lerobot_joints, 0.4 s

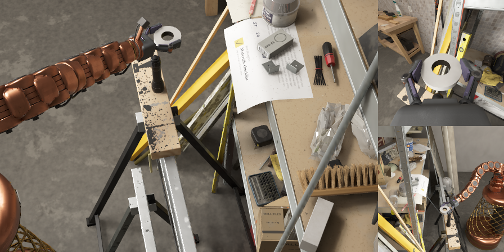R joints -69 13 29 20 5 -9 132, 691 506 1132, 79 55 -26, 57 -82 0, 81. Torso joints 646. Camera 627 -696 2397, 6 56 -83, 99 -12 -1
{"j1.pos": -69.1, "j2.pos": 12.5, "j3.pos": 29.4, "j4.pos": 19.8, "j5.pos": 5.2, "j6.pos": -9.0, "j7.pos": 131.6, "grip.pos": 84, "t1.pos": 645.8}

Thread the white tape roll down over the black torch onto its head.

{"j1.pos": -71.1, "j2.pos": 13.1, "j3.pos": 29.6, "j4.pos": 19.6, "j5.pos": 5.2, "j6.pos": -9.4, "j7.pos": 133.0, "grip.pos": 75, "t1.pos": 645.9}
